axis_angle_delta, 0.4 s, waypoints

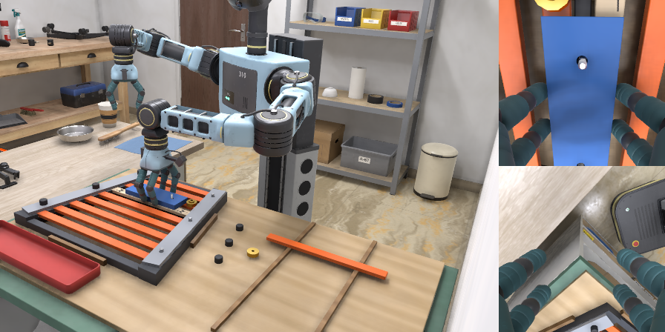R 400 -241 198, 0 0 -100, -94 34 0, 60, tips 19 -38 131, 19 38 131, -19 37 131, -19 -38 131. L 471 162 55, 0 1 -100, 90 43 0, 55, tips 19 35 131, 19 -36 131, -19 -36 131, -19 35 131. Base. Camera 903 1178 587, -54 -75 -38, -82 57 4

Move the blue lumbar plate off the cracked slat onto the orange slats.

right position: 0.0 0.0 0.0; thumb: 0.0 0.0 0.0; index: 0.0 0.0 0.1; middle: 0.0 0.0 0.0; ring: 0.0 0.0 0.0
left position: 0.3 0.1 3.8; gripper: 3.5; thumb: 0.0 -2.2 -0.5; index: 0.0 3.3 -0.9; middle: 0.0 3.2 -0.9; ring: 0.0 -3.1 -0.9
base: 0.0 0.0 0.0
